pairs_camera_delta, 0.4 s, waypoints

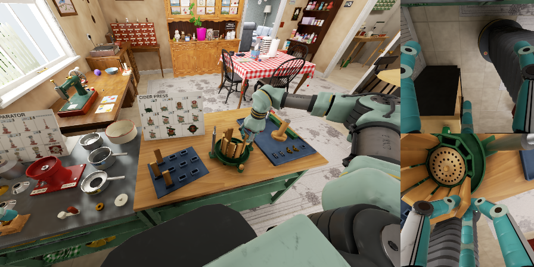R 243 29 681, -3 71 70, 75 48 -45, 7, tips 0 -20 147, 7 3 146, -6 3 146. L -451 203 230, 0 73 68, 74 -46 49, 142, tips 0 82 147, 71 -41 147, -71 -41 147. Base. Head -22 43. Camera 669, 0 -73 -69

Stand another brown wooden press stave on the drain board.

R: position x=+0 y=+22 z=+21 rotation rx=+0.2 ry=-0.1 rz=+0.1 grip=-7 thumb thumb_x=+0 thumb_y=+11 thumb_z=-5 index index_x=-7 index_y=-7 index_z=-5 middle middle_x=+8 middle_y=-6 middle_z=-5 | L: position x=+0 y=+0 z=+0 rotation rx=+0.1 ry=+0.0 rz=+0.0 | base forward=+0 left=+0 turn_left=+0.0
